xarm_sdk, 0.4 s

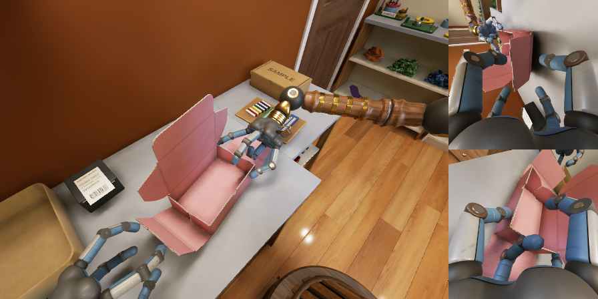R 608 -95 66, -1 89 -45, 100 1 0, 156, tips 0 -47 178, 72 0 179, 0 129 170, 26 -1 113. L 597 272 115, 12 -88 -46, -75 22 -63, 96, tips 0 57 179, 58 0 179, 0 -58 179, -57 0 179. Base. Camera 379 229 623, 44 -46 -77, -73 -68 -1
right.set_servo_cartesian([607.7, -94.9, 65.8, 179.9, -63.0, 90.6])
right.set_gripper_position(679)
right.move_thumb(0.0, -46.9, 178.4)
right.move_index(72.0, 0.2, 178.9)
right.move_middle(-0.2, 128.9, 170.0)
right.move_ring(25.7, -0.5, 113.3)
left.set_servo_cartesian([597.1, 272.4, 114.6, -126.2, -38.8, -147.3])
left.set_gripper_position(417)
left.move_thumb(0.0, 57.4, 178.9)
left.move_index(57.8, 0.0, 178.9)
left.move_middle(0.0, -57.9, 179.0)
left.move_ring(-57.5, -0.4, 178.7)
base.move(0.0, 0.0, 0.0)

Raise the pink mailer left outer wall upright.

right.set_servo_cartesian([607.6, -95.1, 65.8, 179.8, -63.1, 90.8])
right.set_gripper_position(664)
right.move_thumb(0.0, -50.9, 179.4)
right.move_index(71.9, 0.2, 178.8)
right.move_middle(-0.2, 128.9, 169.0)
right.move_ring(25.7, 0.0, 113.4)
left.set_servo_cartesian([597.2, 272.0, 114.2, -126.7, -38.7, -147.0])
left.set_gripper_position(416)
left.move_thumb(0.0, 57.3, 178.9)
left.move_index(57.9, 0.0, 178.9)
left.move_middle(0.0, -58.2, 178.9)
left.move_ring(-57.7, -0.5, 178.7)
